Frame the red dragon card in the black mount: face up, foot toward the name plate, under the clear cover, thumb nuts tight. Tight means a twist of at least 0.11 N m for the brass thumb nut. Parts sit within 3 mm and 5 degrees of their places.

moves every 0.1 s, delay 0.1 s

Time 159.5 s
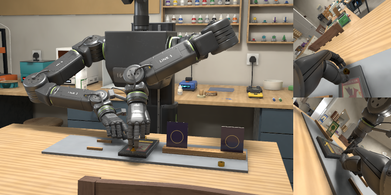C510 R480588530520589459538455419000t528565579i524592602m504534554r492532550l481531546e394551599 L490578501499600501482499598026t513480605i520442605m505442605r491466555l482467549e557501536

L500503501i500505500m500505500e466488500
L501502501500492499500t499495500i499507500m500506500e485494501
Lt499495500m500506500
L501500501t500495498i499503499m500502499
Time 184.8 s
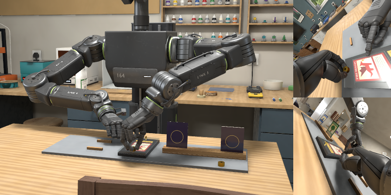C510 R480587530520589459538454420000t528565579i525591603m504534554r492532550l481531546e394551599 L490579500502600499599499510004t509468602i520447606m505456603r491465548l482466543e572512540

L500500504501541501500t507487495i498512496m499504498r500499499
hold
Ri497486503 L501501503501507500500t507492497i498508497
Ri496486503 Lt506493498m500504499
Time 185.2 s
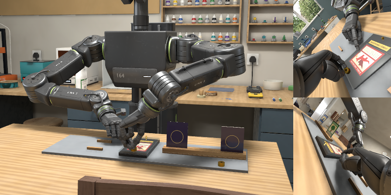C510 R480588530520589459538454420000t528565579i526592603m504534554r492532550l481531546e394551599 L490579500499600500594500467000t507463601i520450605m504456603r492464547l482465543e566519538

Ri496487503 Lt507494499i499507498m501503499
Ri496488503 L502502502t506494499
Lt506495499
Ri497489503 Lt504497499i499504499m500502499
Ri496489503 L502502502t501499500i500501500m499501500
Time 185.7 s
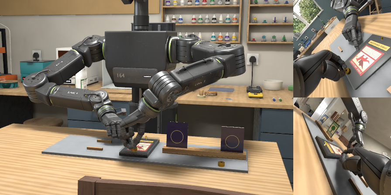C510 R480588530520589459538454420000t528565579i525592602m504534554r492532550l481531546e394551598 L490579501499600500594501466000t507464602i520450606m505455604r492464547l482465543e566520538

L502501502t500501500i500499500m499500500
Lt500502500i500499500m500499500
L501501501t501503500i500498499m500498499
Lt501504500i500498499m500497499
Ri497489503 Lt502510502i500493500m500492500r500500501l500500501
Lt505516503i500493500m500490501r500501503l500501503
Lt506518503m500491501l500502505
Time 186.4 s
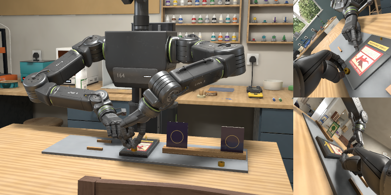C510 R480588530520589459539455420000t528565579i524592602m504534554r492532550l481531546e394551598 L490579501500600500594500466005t507466601i520447605m505451604r492464547l482465543e566520538

Lt507515502i500498500m500495501r500501506l500501503
L500497501t503505501r500500504
L500493503t500498501l500500501
Ri497490503 L500491504r500500502
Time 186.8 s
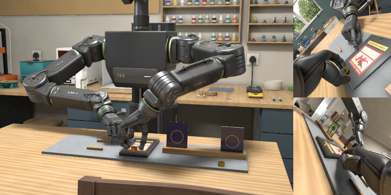C510 R480588530520589459539455420000t528565579i524592602m504534554r492532550l481531546e394551598 L490579501500600500594500466030t514485604i520441605m505442605r492466553l482466547e566520538

L500493504l500500501
Ll501500501
Lr500500501l501500501
Lr500501501l500500501
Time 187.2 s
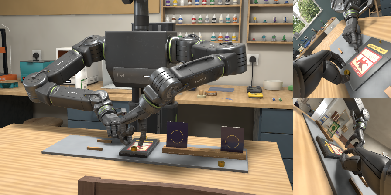C510 R480588530520589459539455420000t528565579i524592602m504534554r492532550l481531546e394551598 L490576502500600500594500466026t513481605i520441605m505442605r492466554l482467548e567519538

L500500500l500500501
Ll500500501
hold
L500500500
L500500499
Ri497490503
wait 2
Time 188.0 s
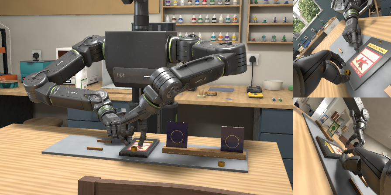C510 R480588530520589459539455420000t528565579i524592602m504534554r492532550l481531546e394551598 L491576502500600500594500466026t513480605i520441605m505442605r492467555l482467549e567519538

L500503501500481499500e510493503
Ri497491503 L500506500499461499500
L500504500499448500500
L500499501499446501500e516469508
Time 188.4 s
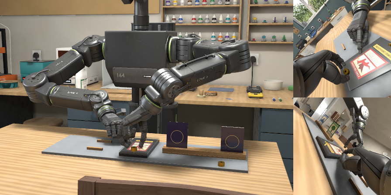C510 R480588530520589459539455420000t528565579i524593602m504534554r492532550l481531546e394551598 L491578501502600500600498494026t513480605i520441605m505442605r492467555l482467549e570516539

L499496502500448501500e508472505
L499497502500451501500e504483503
L498499502500450501500
Ri498489504 L498500500499447501500
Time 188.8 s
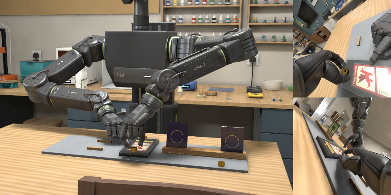C510 R480588530520589459538455420000t528565579i524593602m504534554r492532550l481531546e394551598 L491578502502600501584498555026t513480605i520441605m505442605r492467555l482467549e574508541

L498501499498444501500
L499503499498443501500t500498499l500501501e474504489
Ri498489503 L499504500498455500500t500493499i500505500m500505500
L500504500499474500500t500494500i500510500
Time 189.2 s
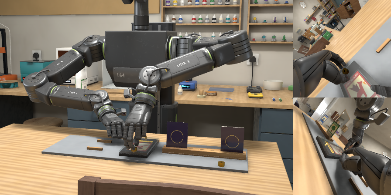C510 R480588530520589459538455420000t528565579i524593602m504534554r492532550l481531546e394551598 L491578502500600501531499595025t513479605i520441605m505442605r492467555l482467550e570510539

L500503500i500507500m500505500
Ri498490503 L501502500t500497500i500505500m500505500
Ri498489503 L501501500500500499500t500496500i500503500m500505500
Lt500495499m500502499
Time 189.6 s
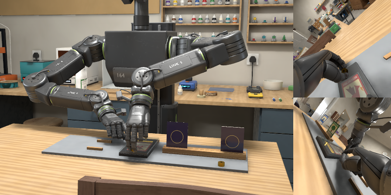C510 R480588530520589459538455420000t528565579i524593602m504534554r492532550l481531546e394551598 L490579502500600500517500599013t513474605i520449605m505447606r492467555l482468550e565510537

Lt501488496i499505498m500504497r500500498l501499498
Lt502482493i498508497m500508496
Lm500508496r500500497
Lt500488496i498506498m500507498l500500498
Lr500500498
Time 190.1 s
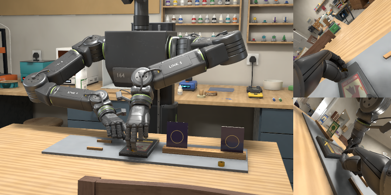C510 R480588530520589459538455420000t528565579i524593602m504534554r492532550l481531546e394551598 L490580502500600500517500599009t515471604i520451605m505448605r492467553l482467548e565510537

Lr500500498l500500498
Ri497489503 L500500500500512500500t499487496i499507498m499508497r500500498l501500498e505497502
L500500500500531500500t499485494i499508497m499509496r500500498
L501500501500547500500t499482493i499508497r500500498l500500498e522494509
L501500501501554500500r500500498
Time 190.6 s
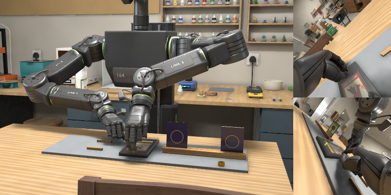C510 R480588530520589459538455420000t528565579i524593602m504534554r492532550l481531546e394551598 L490580502501600500531499595009t515472604i520452605m504449605r492467550l483467546e567509538

L501500501501554501500t497483493r500499498l500500498
L500500501500552501500t496484494i498510496l500499499
L500499499499549501500
Ri498489504 L500499498499550501500t495487495i498506498m501511495r499499499e500525498
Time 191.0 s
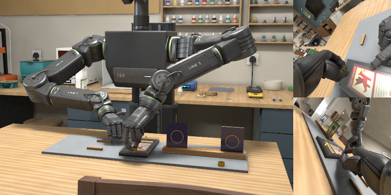C510 R480588530520589459538455420000t528565579i524592602m504534554r492532550l481531546e394551598 L491580502502600501582498557005t516468603i520453604m504448605r492466548l482466544e573506541

L500499498500552501500
Ri498488504 L500499500501555502500t491488495l500499499
L499499500501552502500
L499499501501536502500t497488495i499505499m499509497r500499499
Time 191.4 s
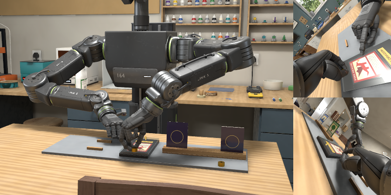C510 R480588529520589460538455419000t528565579i523595601m504534554r492532550l481531546e394551598 L491580502502600500600498497000t518466603i519456604m505449605r491465547l482465543e571516539

Ri500486504
Ri500485504 L500499500500505501500r500499500
Lt497492497i500505498m500505498
Ri500484505 Lt497495498i500504498m500504498
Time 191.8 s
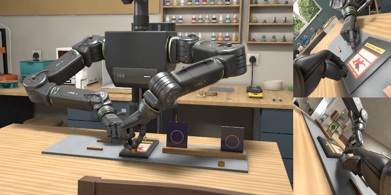C510 R480588529519589460538455419000t528565579i523595601m504534554r492532550l481531546e394551598 L491580502500600500594500466000t517464602i519455605m504453604r491464547l482465543e567520538

Ri500483505 L499498500t497496499i500503499m500503499
Ri500482505 L499496500t496500500i500500499m500501500r500500501l500500501
L500492500t496505501i500495500m501498500r500502506l501502504
L500490499t496514502i501489501m501490501r500502507l501503505
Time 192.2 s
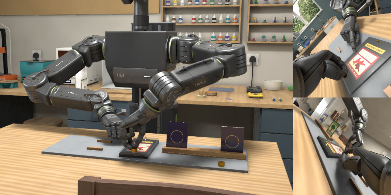C510 R480588529519589460538455419000t528565579i524595601m504534554r492532550l481531546e394551598 L490579502500600500594500466000t517465603i520455604m505452605r491464548l482465543e567520538

Ri500481505 L500490500t495516502i501488501m501488501r500501506l501502505
L499493500t495517501i500491501m500491501r500500504
Ri500481504 Lt498507500i500495500r500500502l500500502
Lt500501500
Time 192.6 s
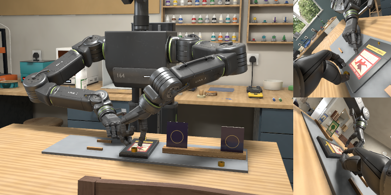C510 R480588529519589460538455419000t528565579i524594601m504534554r492532550l481531546e394551598 L491576501500600500594500466027t512481605i520443605m506441605r492466555l482467549e567518538

Ri499481504 Ll500500501
hold
Ri499482504
hold
hold
L500499502
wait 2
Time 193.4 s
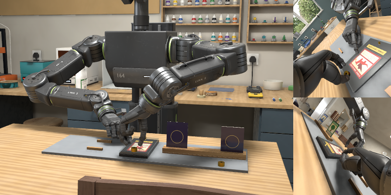C510 R480588529520589459538455419000t528565579i525592602m504534554r492532550l481531546e394551598 L490576502500600500594500466027t512480605i520441605m505441605r492466555l482467550e567518538

hold
Ri498481505 L500500498
L501501496
hold
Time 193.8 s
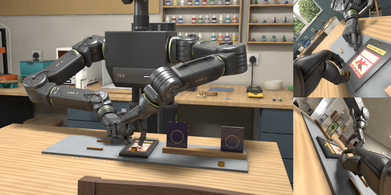C510 R480588529520589459538455419000t528565579i524592602m504534554r492532550l481531546e394551598 L491576501500600500594500466027t512480605i520441605m505441605r492466555l482467550e567518538

hold
Ri499482504
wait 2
L500503500500477499500e512491504
L500506500500455499500
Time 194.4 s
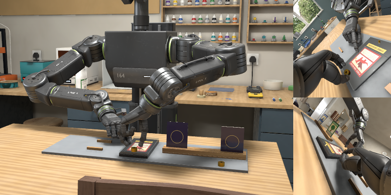C510 R480588529520589459538455419000t528565579i524592602m504534554r492532550l481531546e394551598 L491576501500600500595500468027t512480605i520441605m505441605r492466555l482467550e567519538

L501504501499444500500
L500500502499446501500e513467507
L499498502499450501500e505471504
L498500502500452501500e503490502
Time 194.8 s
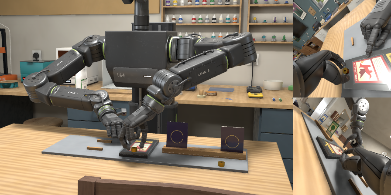C510 R480588529520589459538455419000t528565579i524592602m504534554r492532550l481531546e394551598 L491578500502600500595498532027t513480605i520441605m505441605r492466555l482467550e574511541

L498502502500451501500t500499500m500501500
L499503500499461502500t500495500i500506500m500506500
L499502499498477501500i500510500
Ri499482503 Lt500495500i500506500m500506500
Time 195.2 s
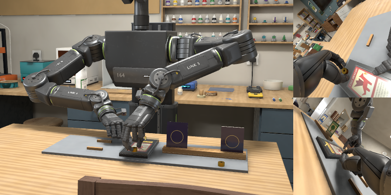C510 R480588529520589459538455419000t528565579i524592602m504534554r492532550l481531546e394551598 L491579501500600501566499575022t513478605i520444605m505444606r492466555l482467550e574509541

Lt500496500i500505500m500506500
Lt500495500i500503500
L500500501500500500500t500499500i500501500m500501500
Ri498482504 Lt500492498i499503499m500504498r500500499
Lt501485495i498506498m499508496r500500497l500500498
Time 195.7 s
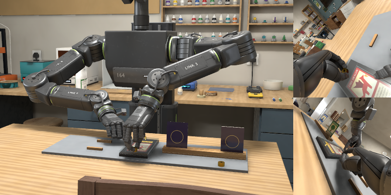C510 R480588529520589459538455419000t528565579i524592602m504534554r492532550l481531546e394551598 L491579500500600500563500578012t513474605i520450605m505449606r492466555l482467550e573510540

Lt502482493i498508497m499509495l501500498
Lt501488496i499505498m499507497
Ri499481504 Lt501487496i499507498m500508497r500500498l501499498
Lr500500498
L500500501500511500500t500487496r500500498l500500498
L500500502501528500500
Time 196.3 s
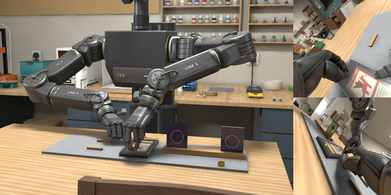C510 R480588529520589459538455419000t528565579i524592602m504534554r492532550l481531546e394551598 L491579500500600500563500578010t513473604i520451605m505449605r492466552l483467547e573510540

L501500502501542500500t500486495r500500498l500500498
Ri498481505 L501500500500549500500t500485495i499508497m500509496r500500498
Re501499498 L500500499499550501500t498484495m500510496r500499498l500499498e498525498
L499500499500554501500t496484494i498510496r500499498
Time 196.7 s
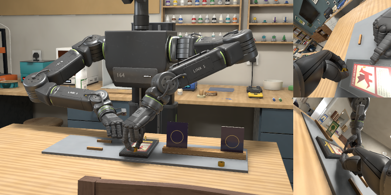C510 R480588529520589459538455419000t528565579i525592602m504534554r492532550l481531546e394551598 L491580501502600501589498545009t516472604i520451606m505450605r492466550l482467545e574509541

Ri498482504 L499499501501559501500m500508496
L499499502501554502500t495485494i497510496m500506497r500499499l500499499
L499499503501535502500t493486495i498509497m500504498
Ri498483504 Lt491487495
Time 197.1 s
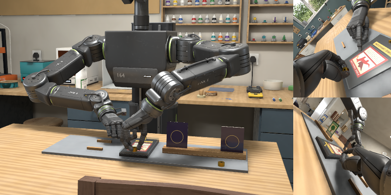C510 R480587529520589459538455419000t528565579i525591602m504534554r492532550l481531546e394551598 L491580500501600500598499479008t518472604i520449606m505453605r492465548l482466543e569520539

Lt490487495i498511496m500502499r500499499
Ri497484504 Lt498488496m501500500
Ri497485503 Lt500489497i498510497
Lt504491497i498512496
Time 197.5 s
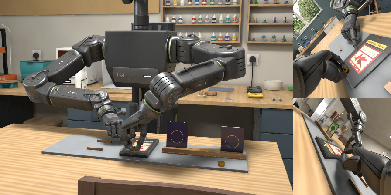C510 R480587530520589459538454420000t528565579i525590603m504534554r492532550l481531546e394551599 L491580501500600501594500466005t508470603i520449606m505455604r492464547l482465543e566522538

Ri497486503 L500499501t505493498i499510497
L500498501t502497499i500504499
Ri496487503 Lt499500500i500499500
L500498501t500501500i499498500m500499500
Ri496488503 Lt500501500i499498500m500498500
Lt501502500i500498500m500497500
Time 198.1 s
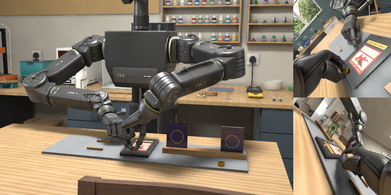C510 R480587530520589459538454420000t528565579i525591602m504534554r492532550l481531546e394551599 L491579501500600501594500466007t506470603i520448606m506454604r492464547l482465543e566522538

L500499500t501504500i500496500m500496500
Ri497488503 Lt504509500i500494499m500489500r500500503l500500502
Lt505509501m500491501r500501503l500501503
Ri497489503 Lt504505501r500502506l500502505
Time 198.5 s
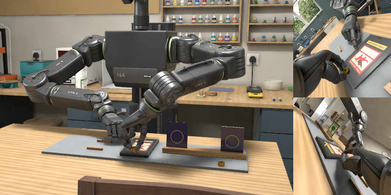C510 R480587530520589459538454420000t528565579i524591602m504534554r492532550l481531546e394551598 L491579501500600500594500466016t507475603i520444606m506448604r492464547l482465543e566521538

Lt503502501r500501503l500501503
L500500500m500499500r500500503l500500503
Lr500500502
Ri497489503
Lr500501502l501501502
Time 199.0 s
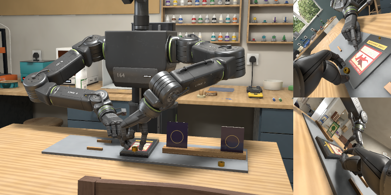C510 R480588530520589459538454420000t528565579i524591602m504534554r492532550l481531546e394551598 L491579501500600500594500466026t512480604i520441605m506442605r492466553l481466549e566521538

Ri497490503
hold
L500498501
L500494503
L501491504
L501493504
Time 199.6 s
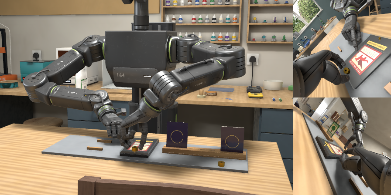C510 R480588530520589459539455420000t528565579i524592602m504534554r492532550l481531546e394551598 L491579501500600500594500466026t512480604i520441605m506442605r492467555l482467550e566521538

Ri498490503
hold
hold
L500503500500479500500
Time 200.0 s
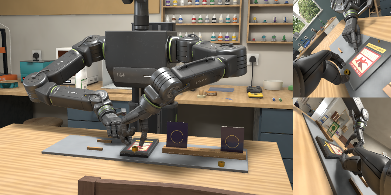C510 R480588530520589459538455420000t528565579i524592602m504534554r492532550l481531546e394551598 L491576502500600500594500466026t512480604i520441605m506442605r492467555l482467550e567520538

L500506500499458499500e524487509
Ri497491503 L500504500499445500500e526478510
L500500501499444501500
L499500502500446501500e510479505
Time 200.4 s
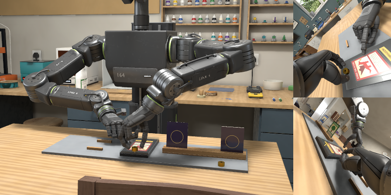C510 R480588530520589459538455420000t528565579i524592602m504534554r492532550l481531546e394551599 L491578501502600500599498514026t512480604i520441605m506442605r492467555l482467550e573516540

L499501502500447501500e504493502
L498502500499455502500t500495500i500504500m500505500
L498502499498472502500t500490500i500509500m500510500
L499503500t500497499i500501500m500501499
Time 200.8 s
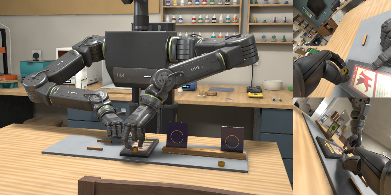C510 R480588530520589459538455420000t528565579i524593602m504534554r492532550l481531546e394551598 L491579502501600501573499568022t512478604i520443605m506444605r492467555l482467550e576512542

L500502500499497500500t501491497i500503499m499504498r500499499l500500499
Lt502485495i499505498m499506497r500500497l500500498
Lt502482494i499509498m499509497l501500498
Lt501487496i499505499m500507498l501500498
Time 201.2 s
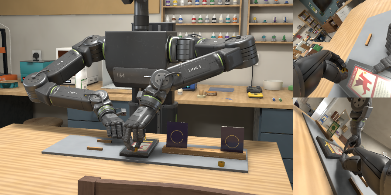C510 R480588530520589459538455420000t528565579i523593602m504534554r492532550l481531546e394551598 L491580501500600500569500572011t513471603i519448604m505447604r492466553l482467549e576513541

Ri498489504 Lt500491497i500503499m500506498r500500498l501500498
Lr500500498l500500498
Ri499489504 Lr500500498l500500498
Ri499488503 Lr500500498l500500498
hold
L500500501501508500500t500490497r499499498l500499498
L500500501501526499500
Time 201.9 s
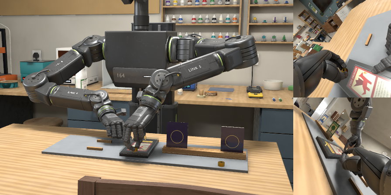C510 R480588530520589459538455419000t528565579i524593602m504534554r492532550l481531546e394551598 L491579501500600500569500572011t513471603i520449604m505448604r492467550l483467545e576513541

L500500501501542499500
L500500500500550500500t500490496m500507497r500499499l500499499
L499500500500553501500t499487496i499505499m500509497
L499500501500556502500t497486494i499506498m500509496r500499499
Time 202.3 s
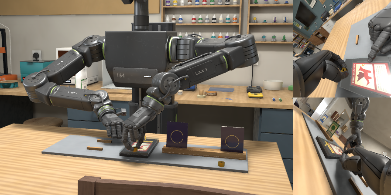C510 R480588530520589459538455419000t528565579i524593602m504534554r492532550l481531546e394551598 L492580501502600501592498538010t515470603i520449604m504447604r492466548l482466544e576513541

L498500502501558502500r500499499l500499499
Ri499489503 L498499503501545502500i499507498m501507497
L498499504501525501500t494486495
L499498504500509500500
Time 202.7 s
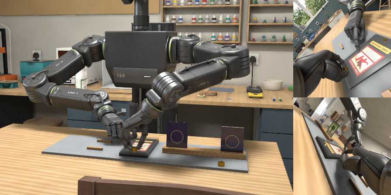C510 R480588530520589459538455420000t528565579i524592602m504534554r492532550l481531546e394551599 L491580501500600500597500474008t519469603i520447605m504451604r492465547l482465543e569521539

Lt490486495i499509497m501504498r500499500
hold
Ri497491503 L500499503t489486494
Lt491488496i499508498m501503498
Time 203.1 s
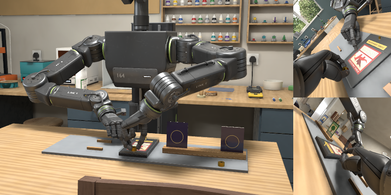C510 R480588530520589459538454420000t528565579i525591602m504534554r492532550l481531546e394551599 L491580501499600500594501467008t519469603i520447605m504451604r492464547l482465542e567522538

L500498503t496495498i499503499m500501499
Ri497492503 Lt501500500i500499500m500499500
L500497503t500501500i500499500
Lt500502500i500498500m500498500
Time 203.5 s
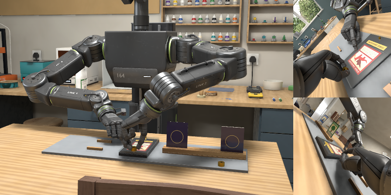C510 R480588530520589459538454420000t528565579i524591602m504534554r492532550l481531546e394551599 L491579501499600500594501467010t520471604i520446605m504450604r492464547l482465542e567522538

Lt500502500i500497500m500498500
Ri498491503 Lt499505500i500495500m500495500
Lt497506500m501492500r500500503l500501501
Ri498491503 Lt495506500i500499500m501494500r500502505l500502504
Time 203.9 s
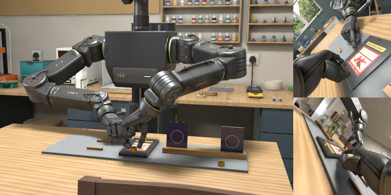C510 R480588530520589459538455420000t528565579i524593602m504534554r492532550l481531546e394551599 L491579502500600500594500467018t519474604i520442605m504446605r492464547l482465542e567522538

Ri498491503 Lt495504500r500503505l501503504
R500502498 L501497500t496503501m501499501r500502504l501501505e499494499
R502498494 L501488500i500500501r500500503e501491500
R504492490 L507482498500498500500t499503500i500497500m500498500r500500503
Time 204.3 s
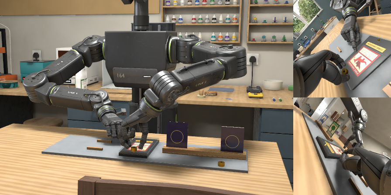C510 R480587530520589459538455419000t528565579i524592602m504534554r492532550l481531546e394551598 L491578502500600500594500467026t514480604i520442605m505441605r492466553l482467547e567521538

R504487489 L524483492500494500500t499502500m500498500l500500502
R503483492501499501500i499496501 L542489487500489500500i500498500
R499482495500496501500i500500499 L557494483500485500500
R494485497500492500500i502505498 L565498481500483500500e536497519
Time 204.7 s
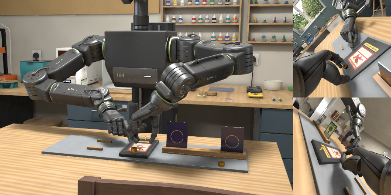C510 R481583526519590461539456419000t528565579i522584605m504534554r492532550l481531546e395547595 L501573498500600500597500475030t513482604i520439605m505439605r492466555l482467550e573518540

R489492496500487500500i502508498 L568500479500483499500e532498519
R487498496500486500500 L568500478500483499500e527498517
R490500497i501503499 L567501478500483499500e523499516
L568500478500483500500
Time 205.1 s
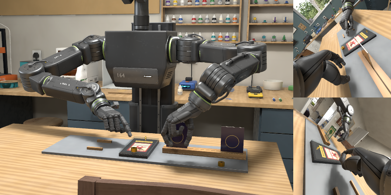C510 R478581524524590464551456426000t528565579i524592603m504534554r492532550l481531546e391540595 L525573490500600500600500496030t513482605i520439605m505439605r492466555l482467550e586518547

L568500479500483500500
R499500502500499500500 L560500482500485499500
L537500489500490499500
R499499501
